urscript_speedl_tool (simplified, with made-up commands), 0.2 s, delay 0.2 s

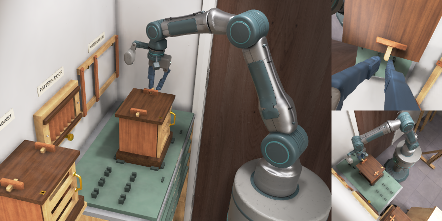R -19 725 1380, -6 100 2, -97 -7 25, 17. Base. Camera 967, 2 52 85, 100 -5 0

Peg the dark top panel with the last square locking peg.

speedl(in_tool([0.006, -0.037, -0.027, 0.20, 0.01, 0.00]), a=5)
rq_move(208)
set_base([0.000, 0.000, 0.00])
